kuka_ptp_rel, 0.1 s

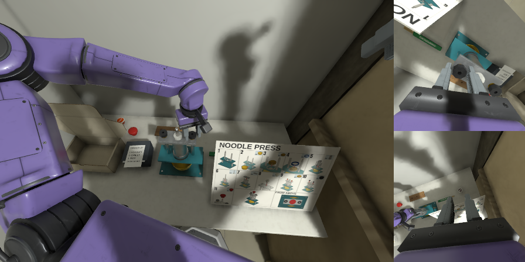R joints 156 42 66 90 83 108 3, 499 -199 574, 50 5 -87, 11 -99 0, 28. L joints 140 37 46 118 99 80 -107, 427 151 247, -1 0 -100, -61 79 1, 38. Torso joints 743. Base. Camera 121 25 692, 58 20 -79, 33 -94 0

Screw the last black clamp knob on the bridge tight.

L: PTP_REL {A1 -0.08, A2 -0.06, A3 -0.01, A4 -0.07, A5 -0.04, A6 0.00, A7 -0.03}
L: GRIP(0.0)
